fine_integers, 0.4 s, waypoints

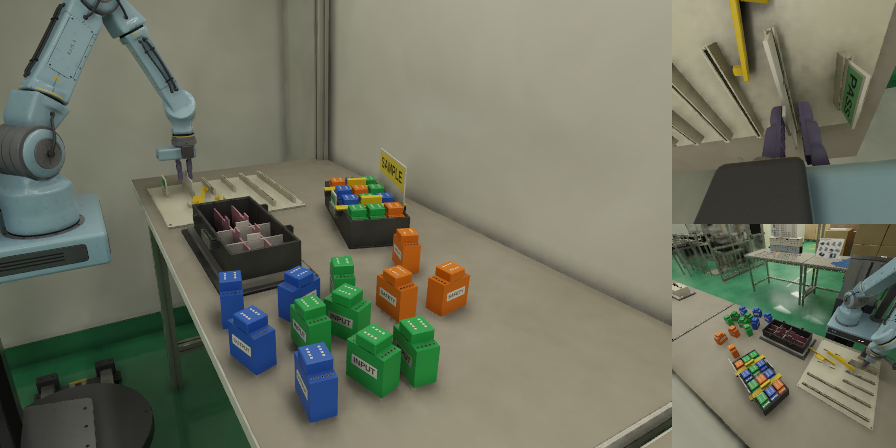R 426 170 51, 0 0 -100, -100 0 0, 15. Base. Camera 166 -1209 441, 45 81 -38, 88 -48 1
42605,16969,5098,-22168,22258,-67,1500,0,0,0

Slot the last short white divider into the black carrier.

42454,16986,4614,-22274,22137,-69,1500,2,0,0
